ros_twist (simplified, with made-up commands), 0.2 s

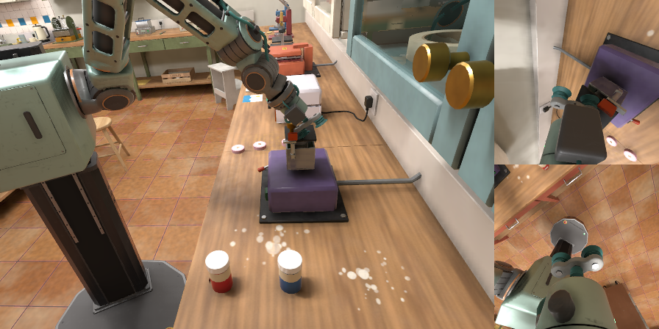R 383 67 451, 0 3 -100, 72 -70 -2, 40. L 376 661 208, 30 56 -77, -36 -68 -64, 40. Camera 909 287 533, -80 29 -53, 39 91 -9

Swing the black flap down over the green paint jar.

right_twist: {linear: {x: 0.000, y: 0.000, z: 0.000}, angular: {x: 0.00, y: 0.00, z: 0.00}}
right_gripper: {position: 0.040}
left_twist: {linear: {x: 0.036, y: -0.018, z: -0.010}, angular: {x: 0.00, y: 0.00, z: 0.00}}
left_gripper: {position: 0.040}
